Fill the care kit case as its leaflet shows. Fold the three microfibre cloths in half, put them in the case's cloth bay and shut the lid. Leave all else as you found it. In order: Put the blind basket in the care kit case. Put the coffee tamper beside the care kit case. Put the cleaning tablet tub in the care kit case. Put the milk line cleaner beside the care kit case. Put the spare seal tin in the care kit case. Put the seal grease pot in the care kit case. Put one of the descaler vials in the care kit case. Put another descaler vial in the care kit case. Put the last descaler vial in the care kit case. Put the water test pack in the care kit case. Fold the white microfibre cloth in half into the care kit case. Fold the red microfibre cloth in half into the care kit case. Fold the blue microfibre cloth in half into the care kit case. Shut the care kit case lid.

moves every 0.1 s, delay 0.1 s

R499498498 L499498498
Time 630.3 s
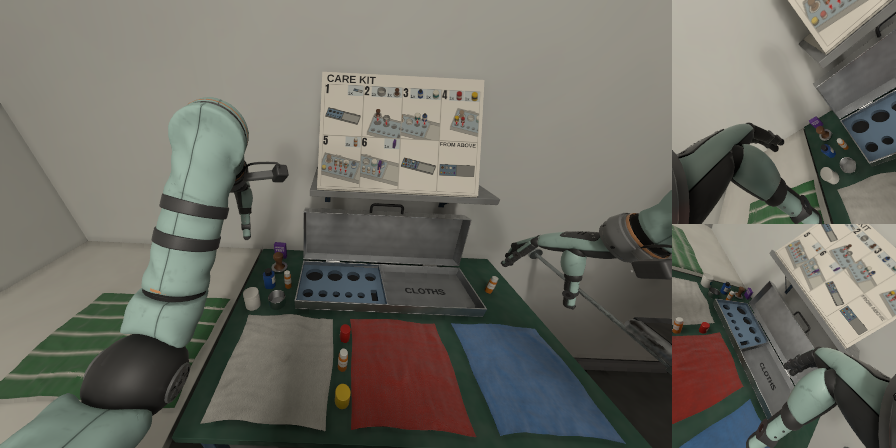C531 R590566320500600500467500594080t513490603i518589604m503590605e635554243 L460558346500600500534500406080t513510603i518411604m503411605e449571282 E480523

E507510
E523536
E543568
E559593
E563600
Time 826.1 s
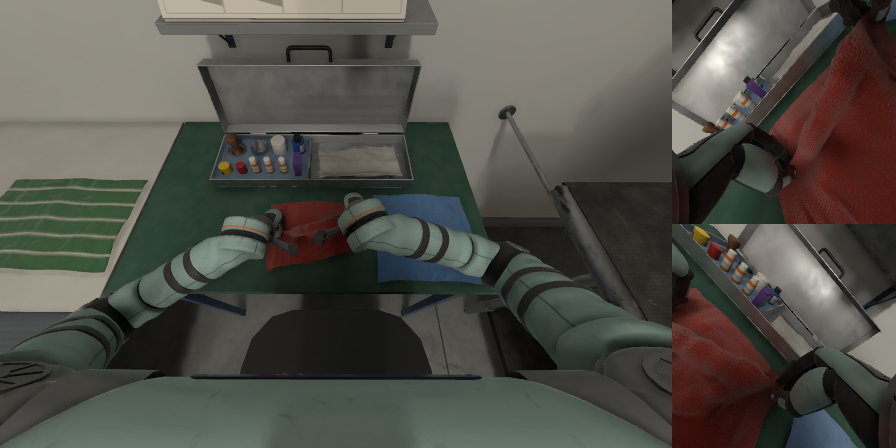C562 R511621318500600507500493600001t514536602i518549604m504550604e581602281 L466633314500600500499500400002t514465601i517451604m503449604e401606256 E500554

Lt500500501i500503500m500501500
Lt500500501i500502500
Lt500493498i500506498m500503499
Lt501489496i500509497m500504499
Lt502484492i500513495m500506498
Lt502483492i499514495m500506498
Lt502482491i499514494
Li499515494m501505498
L501500499t502481491
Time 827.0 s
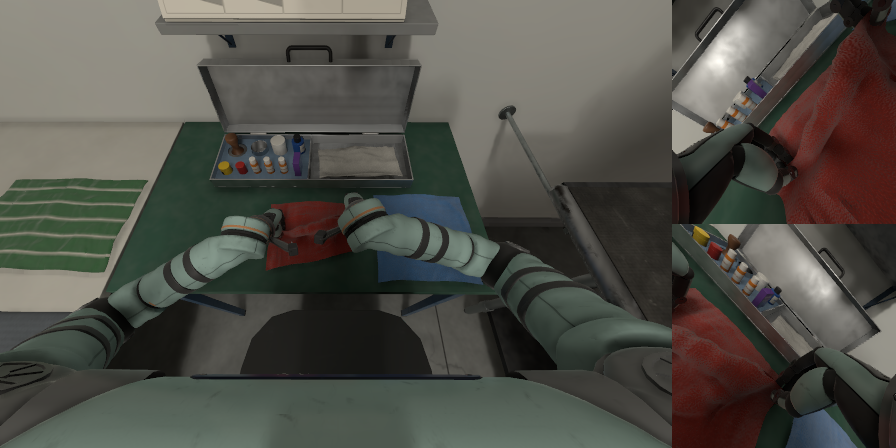C562 R511621318500600507500493600001t514536602i518549604m504550604e581602281 L466633314500600500499500400000t514464602i518452604m503453603e401606256 E500554

hold
Lm500505499
Li496516494m500504499
Lt500481490
Lt500480490i495516493m500504498
Lt500479490
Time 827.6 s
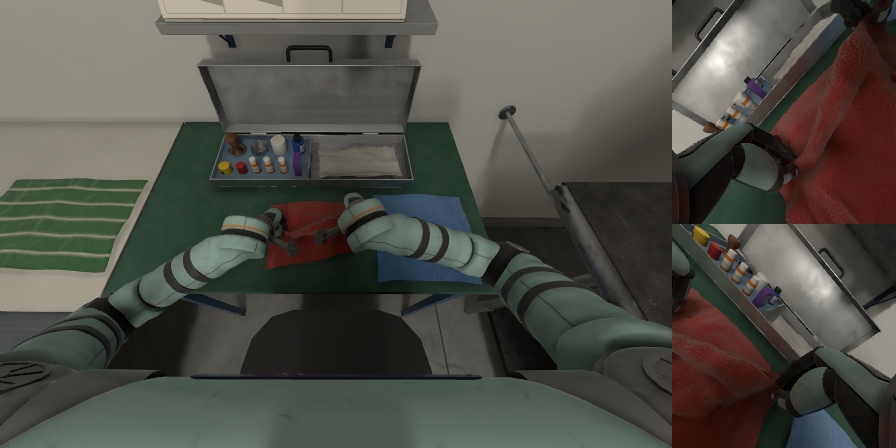C562 R511621318500600507500493600001t514536602i518549604m504550604e582602281 L466632314500600500499500400000t515464602i521453605m504456603e401606257 E500554

Li496516493
Li501518492
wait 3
L499499499
L499497500
L499493500
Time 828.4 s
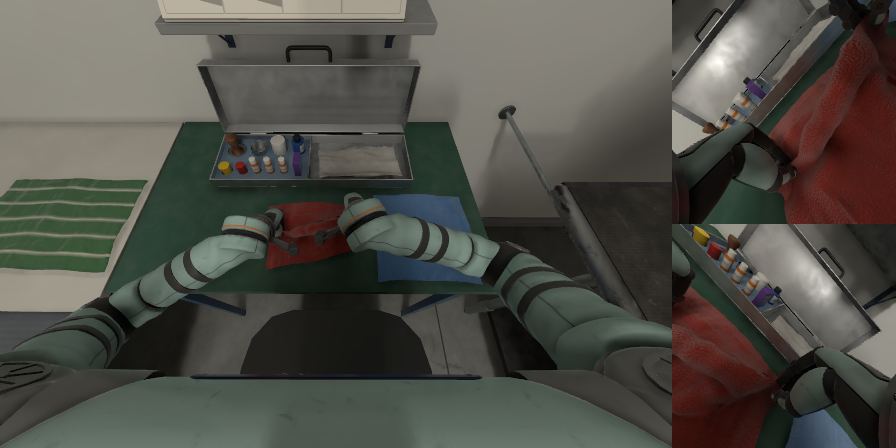C562 R511621318500600507500493600001t514536602i518549604m504550604e581602281 L466632314500600500499500400000t514463603i514452605m503456603e401606257 E500554

L500490500
L501488500e501498506
R501499499 L501486501501500500500e501497507
L500485504503500500500e501498507
L500484506504500500500e501498507
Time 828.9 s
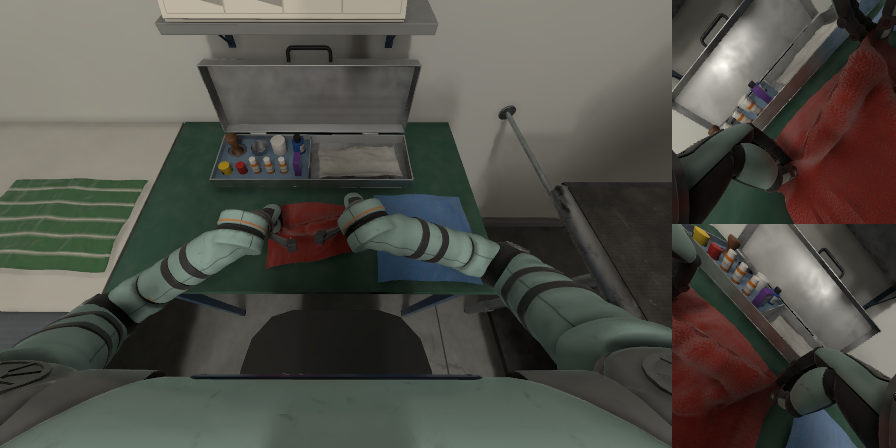C562 R511621318500600507500493600001t514536602i518549604m504550604e582602281 L466627315500600501499501400000t514463603i514451605m503456603e402606259 E500554

R500497499 L500483507505499500500e501497507
R501495500501500500500 L500483508505500500500e501497507
R501492504503500500500 L500484508505500500500e501497507
R500487508505500500500 L501485509506500500500
R500485510506500500500 L501485510506500500500
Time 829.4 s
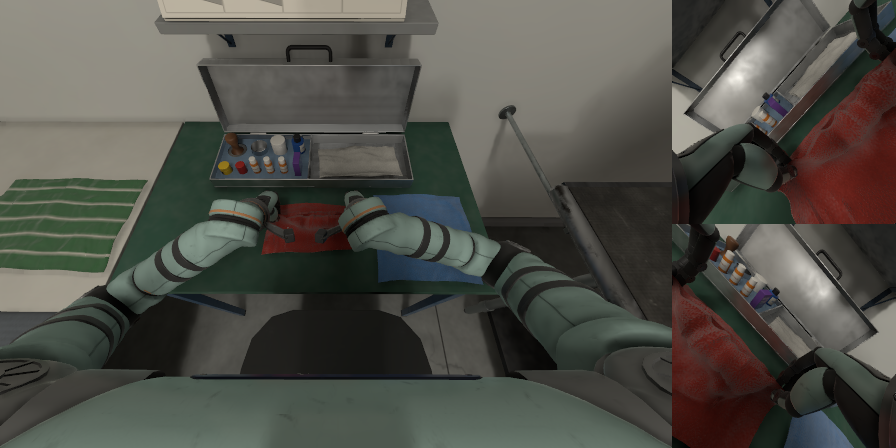C562 R511619319500599510500490599001t514536602i518549604m504550604e581601282 L466618320500599510500510401000t514463603i514451605m503456603e402604263 E500554

R500485510506500500500 L500486510505500500500
R501486510505500500500 L500486510505500500500
R501487511505500500500 L500487511506500500500
R501488512505500500500 L501488512505500500500
R500489513504500500500e502489510 L501489513504500500500
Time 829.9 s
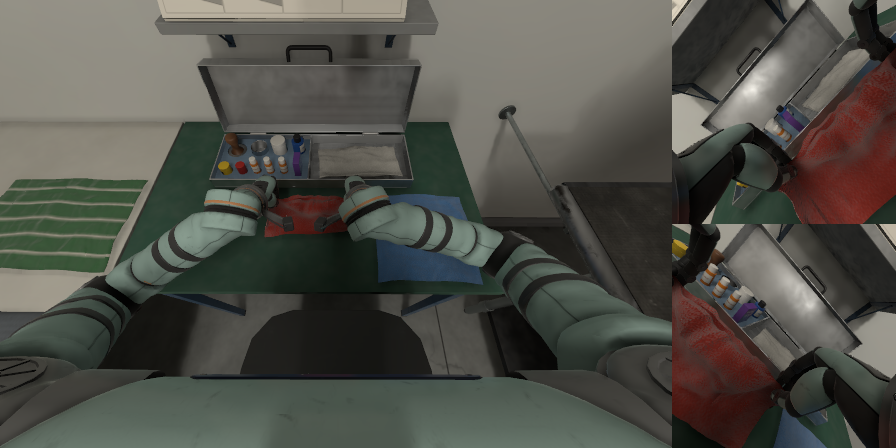C562 R512612326500598520500480598001t514537602i518549604m504550605e582597285 L466612326500598520499520402000t514463603i514451605m503456603e403602267 E500554

R500489514503500500500e502488510 L500489514503500500500
R500490514503500501500e502489509 L500490514503500500500
R501490513504500501500e502490508 L500490513504500500500
R501491512504500500500e501491507 L500491513503500500500
R500491511503500500500e500491506 L501491512503500500500
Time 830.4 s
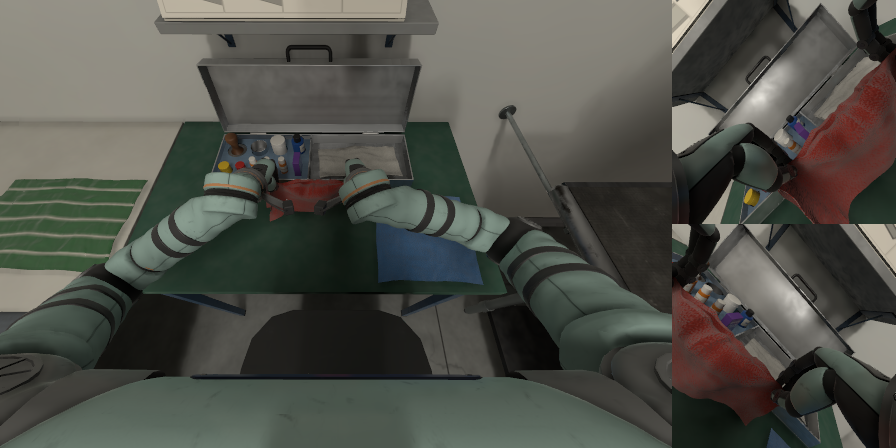C562 R511607333500597526500474597000t514537602i518549604m504550605e582593289 L466607334500597526499526403000t514463603i514451605m503456603e403599271 E500554

R500492510502500500500e500491506 L501492510503500500500
R501494508502500500500 L500493507
R501495506 L500495505501500500500
R500496502501500500500
L501498500501500500500
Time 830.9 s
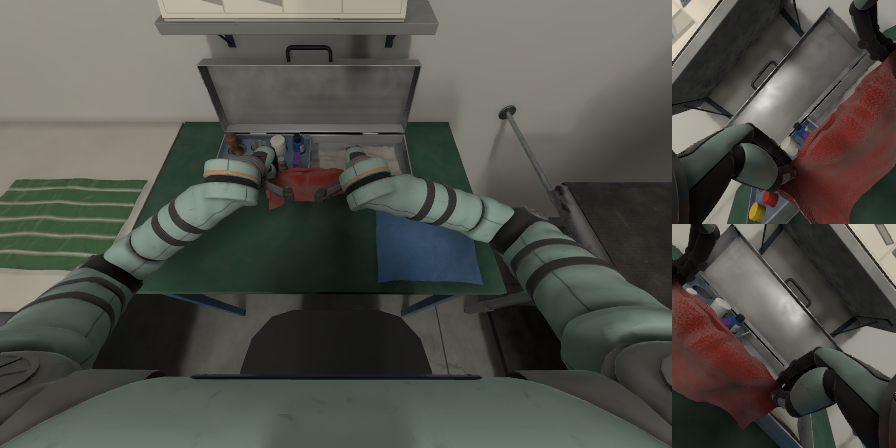C562 R512604339500596529500471596000t514537602i518550604m504550605e583589292 L466604340500596529499529404000t514463603i514451605m503456603e403597274 E500554

hold
L500498499
hold
hold
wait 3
R500501500 L501501499
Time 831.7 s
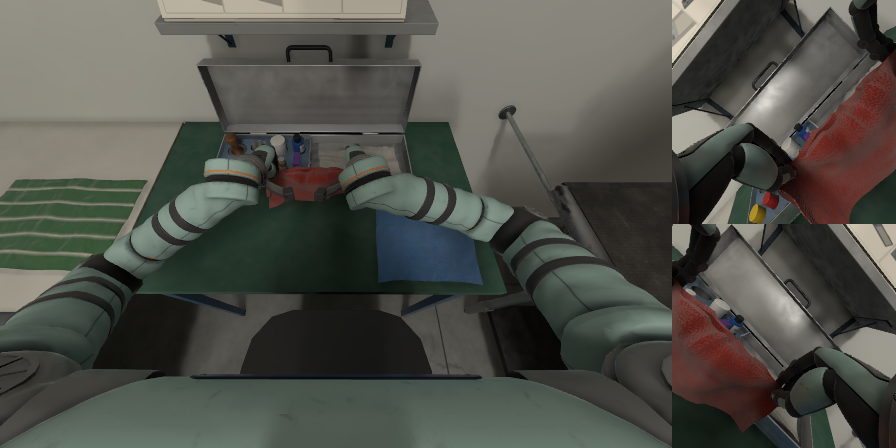C562 R511604339500596530500470596000t514537602i518550604m504550605e583589292 L466604340500595530499530405000t514463603i514451605m503456603e403597274 E500554

R500504500 L501504499
R501507499 L500507499
R501510499 L500510499
R501510496 L500510496e497501496
R500509491 L501509492e497501495
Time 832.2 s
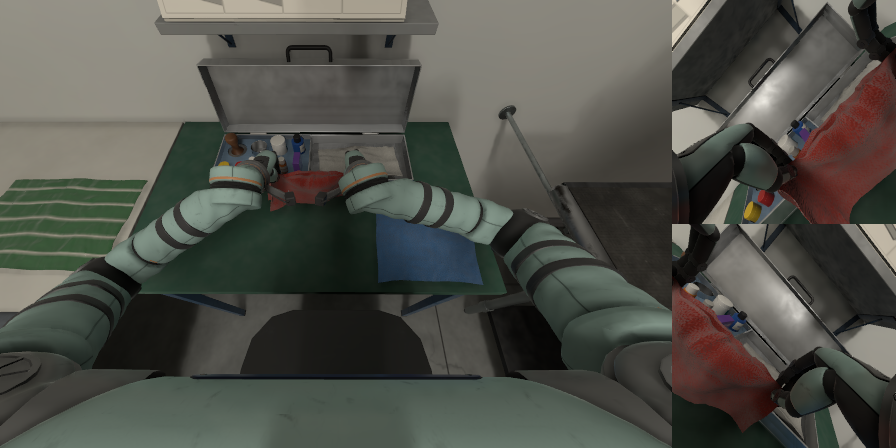C562 R512609339500596530500470596000t514537602i518550604m504550605e583590290 L466609339500595530499530405000t514463603i514451605m503456603e402598272 E500554

R500508487 L501507487
R500506485 L500506484
R500506484 L500506484
R501507484e501506494 L500507485
R501507485e502505494 L500507485
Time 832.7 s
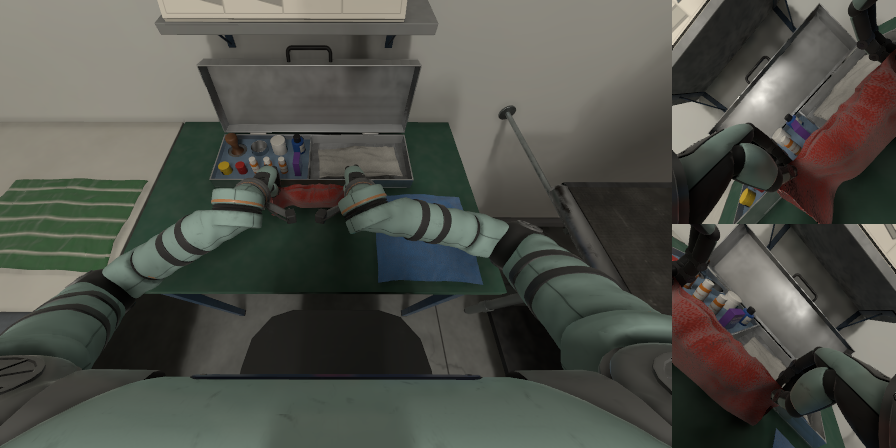C562 R511613332500596530500470596000t514537602i518550604m504550605e584595287 L466613332500595530499530405000t514463603i514451605m503456603e401601266 E500554

R500507486e501507494 L501507485
R500508485e500508493 L501508485
R500509485e501508492 L500509486
R500508486e501506492 L500508486499500500500
R500508485499500500500e501506493 L500508485
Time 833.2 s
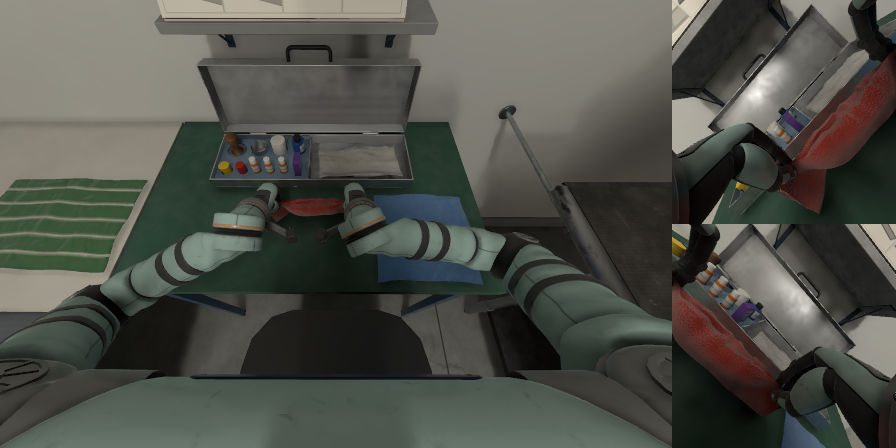C562 R511619324500596530500470596000t514537602i518550604m504550605e584599282 L466619325500596529499529404000t514463603i514451605m503456603e399603260 E500554

R501508486498500500500 L501509485498500500500
R501509487498500500500 L501509486
R500509487498500500500 L500509487498500500500
R500509486498500500500 L500509487498500500500e498501493
R501509486498500500500 L501508486498500500500e498501493
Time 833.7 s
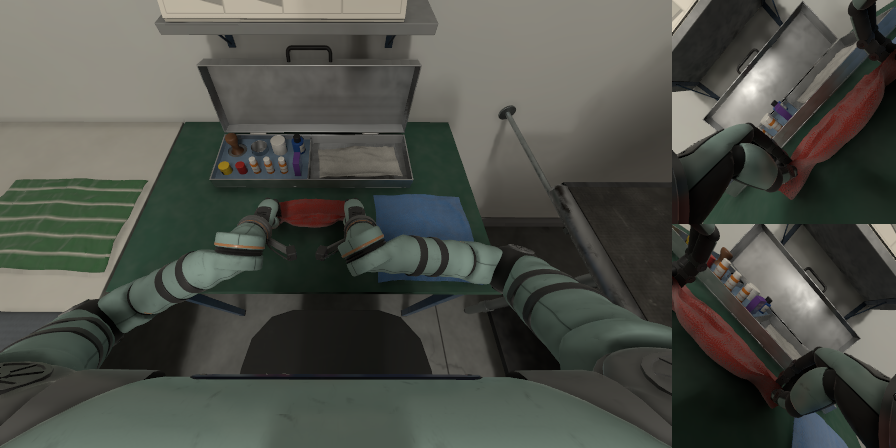C562 R511624317500597526500474597000t514537602i518549604m504550605e585603278 L466624317500597526499526403000t514463603i514451605m503456603e398605255 E500554

R500508486498500500500 L501508486498500500500e499502492
R500508485497500500500 L500508486497500500500e500503492
R500507485496500500500 L500507486496500500500e500503492
R501505485496500500500 L500505485496500500500e500502492
R501504485496500500500 L500504484496500500500e501502492
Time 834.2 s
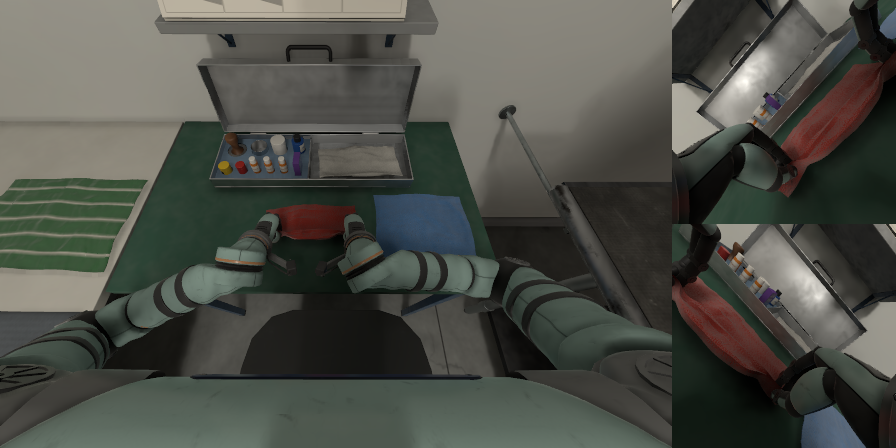C562 R511629309500598520500480598001t514537602i518549604m504550605e584607273 L466629309500598520499520402000t514463603i514451605m503456603e398606250 E500554

R500502485497500500500 L501502485496500500500e501503492
R500500487497500500500 L501500486497500500500e502503493
R501499489 L500499489498500501500e501502495
R500499492498500500500 L500499492498500500500
R500499495 L501499495
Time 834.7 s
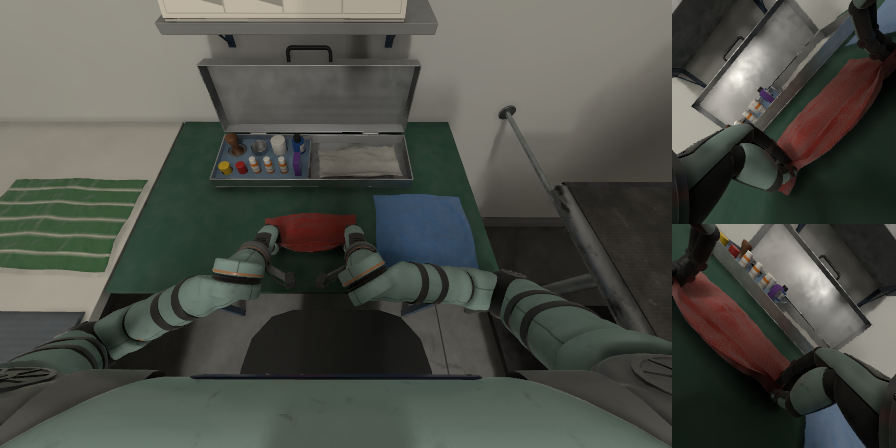C562 R511630303500599516500484599000t514537602i518549604m504550605e584610269 L466630303500599516499516401000t514463603i514451605m503456603e398607247 E500554

hold
hold
hold
R500496501501500500500 L500496501
R500493503502500500500 L500494503501500501500
R501491504502500500500 L500491504503500501500
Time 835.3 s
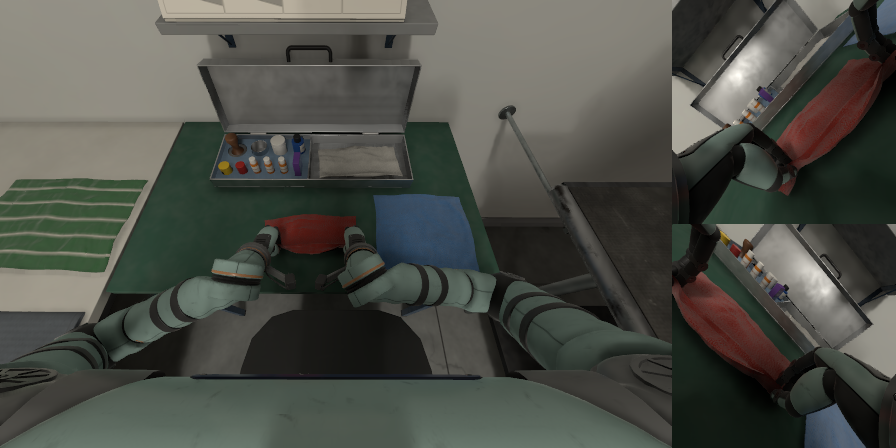C562 R511629303500599516500484599000t514537602i518549604m504550605e583610269 L466629303500599515499515401000t514463603i514451605m503456603e398608246 E500554

R501489506503500500500 L500488506504500500500
R501486508504501500500e499496508 L501485508504500500500
R501483510504501500500 L501483510504500500500
R502481512505500500500 L502481512505500500500
R503479513505500500500 L504479514505500500500e506499515
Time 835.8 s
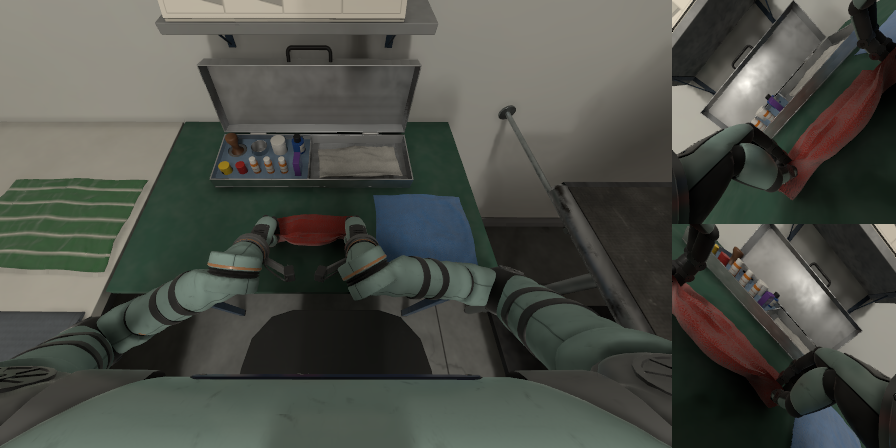C562 R512622308500598522501478598000t514537602i518549604m504550605e582608272 L466622308500598522499522402000t514463603i514451605m503456603e400608250 E500554

R506478515505500500500 L507478515505500500500e510500519
R508477516504500500500 L508478516504500500500e514502519
R510478516503500500500 L509477516503500500500e517503519
R510478516504500500500 L510477516504500500500e517501520
R511479516504500500500 L512479516504500500500e518500521
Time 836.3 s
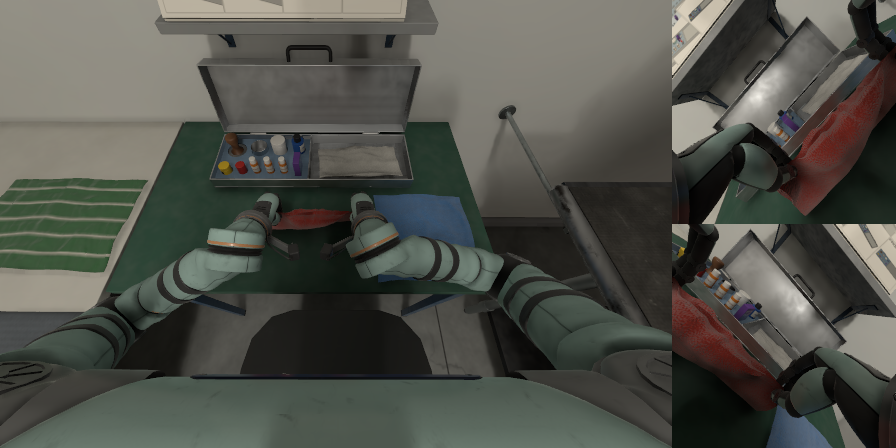C562 R515612316500596528501472596000t514537602i518550604m504550605e584605276 L469612316500596528499528404000t514463603i514451605m503456603e406608258 E500554

R513480516504500500500 L514481516503500500500e519499521
R516483516503500500500 L516483516503500500500e520498521
R518485516503500500500 L518485516503500500500e520497520
R520487516t502519490 L520487516503500500500e521497520
R520488516502500500500 L520488516503500500500e520495520
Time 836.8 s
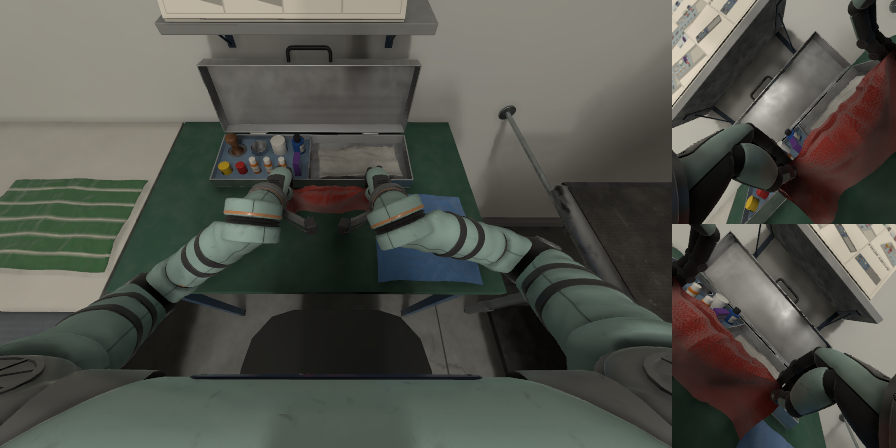C562 R524602327500594534500466594000t514537602i518550604m504550605e594594282 L478602327500594534499534406000t514463603i514451605m503456603e419608272 E500554

R521489516503500500500 L520488516503500500500e519494519
R520488516503500500500 L520488516503500499500e519492519
R520489517502500500500 L520489516e517490518
R519491518502500500500 L519490517502500500500e515489518
R518492519502500500500 L518492519503500500500
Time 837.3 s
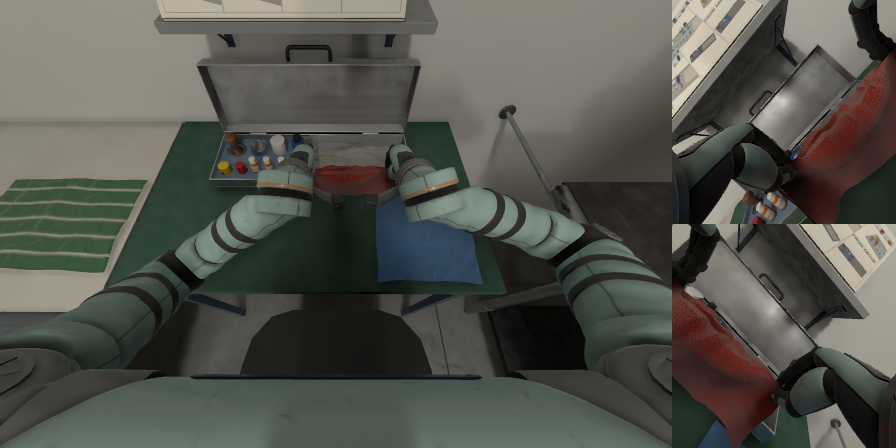C562 R535596337500593538500462593000t514537602i518550604m504550605e606583281 L490596337500593538500538407000t514463603i514451605m503456603e430604281 E500554

R517494520502500500500 L517494521
R516494522 L516495522
R514496523501500500500 L514496523
R511497524501500500500 L511496524502500499500e503483516
R508497525 L508497525
